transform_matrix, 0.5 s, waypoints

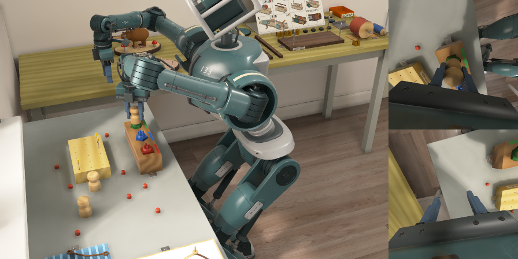R 376 -358 175, 0 1 -100, 0 100 1, 64. L 324 -138 106, 0 0 -100, -85 53 0, 36. Base. Camera 588 1346 970, -26 -81 -53, -95 33 -2
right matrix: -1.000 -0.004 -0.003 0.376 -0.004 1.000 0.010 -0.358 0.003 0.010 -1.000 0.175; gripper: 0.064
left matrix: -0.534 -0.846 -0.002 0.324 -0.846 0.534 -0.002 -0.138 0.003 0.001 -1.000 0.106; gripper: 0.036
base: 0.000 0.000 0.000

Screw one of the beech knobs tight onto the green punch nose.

right matrix: -1.000 -0.004 -0.003 0.375 -0.004 1.000 0.010 -0.358 0.003 0.010 -1.000 0.175
left matrix: -0.534 -0.846 -0.002 0.324 -0.846 0.534 -0.002 -0.138 0.003 0.001 -1.000 0.100; gripper: 0.001
